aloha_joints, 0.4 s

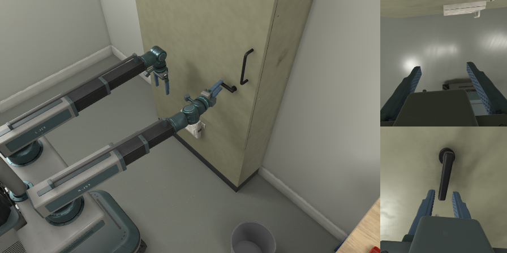R joints 6 89 108 71 -20 16, 876 -177 950, 97 23 -11, -10 -5 -99, 30. L joints 0 153 189 0 -90 0, 793 170 738, 0 0 -100, 0 -100 0, 80. Torso joints 488. Camera 81 -868 1981, 41 46 -79, 74 -68 -2
[-0.001, 0.153, 0.189, -0.001, -1.571, 0.001, 1.00, 0.103, 0.089, 0.108, 1.242, -0.350, 0.283, 0.37, 0.488]

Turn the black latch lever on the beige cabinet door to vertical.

[-0.001, 0.153, 0.189, -0.001, -1.571, 0.001, 1.00, 0.100, 0.096, 0.114, 1.238, -0.344, 0.284, 0.37, 0.488]
